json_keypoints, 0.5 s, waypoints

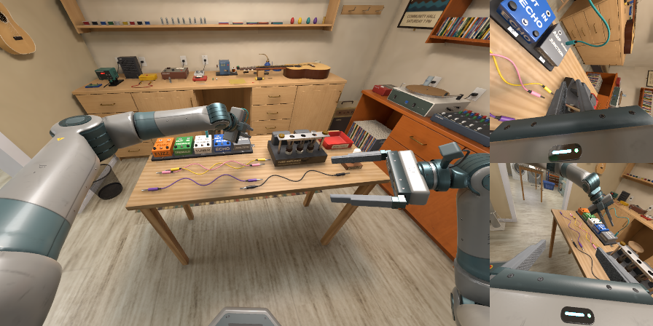R 461 -250 239, 35 84 -42, 94 -32 13, 128. L 805 -6 172, 66 -41 -63, 56 -28 78, 24. Camera 139 0 576, 75 2 -67, 2 -100 0
{"right": {"points": [419.1, -350.3, 289.4, 391.2, -225.9, 229.3, 530.0, -273.3, 248.8]}, "left": {"points": [725.5, 43.3, 247.6, 817.3, -11.9, 189.3, 792.8, 0.5, 155.3]}}

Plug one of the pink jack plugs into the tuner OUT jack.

{"right": {"points": [419.1, -349.9, 289.4, 391.2, -225.6, 229.0, 530.0, -273.0, 248.8]}, "left": {"points": [721.6, 82.7, 215.6, 782.4, 9.6, 139.3, 742.1, 6.4, 122.7]}}
